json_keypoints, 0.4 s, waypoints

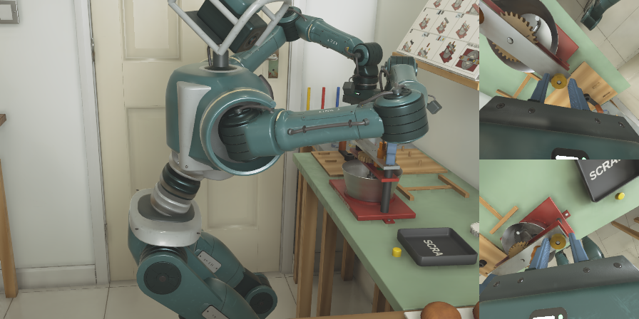R 424 -120 160, 0 1 -100, -41 -91 -1, 37. L 431 92 162, 0 0 -100, -43 90 0, 37. Base. Camera -144 -1285 579, 16 93 -33, 99 -17 1
{"right": {"points": [423.7, -121.2, 279.6, 435.6, -94.1, 159.9, 412.1, -145.9, 159.3]}, "left": {"points": [431.0, 92.1, 282.4, 418.8, 117.5, 162.3, 443.3, 66.2, 162.5]}, "base": [0.0, 0.0, 0.000]}

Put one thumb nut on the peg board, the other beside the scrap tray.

{"right": {"points": [423.7, -121.3, 279.6, 451.5, -113.1, 159.7, 396.3, -127.0, 159.5]}, "left": {"points": [431.5, 92.3, 281.9, 443.9, 117.7, 161.9, 418.8, 66.6, 162.0]}, "base": [-0.1, 0.1, 0.000]}
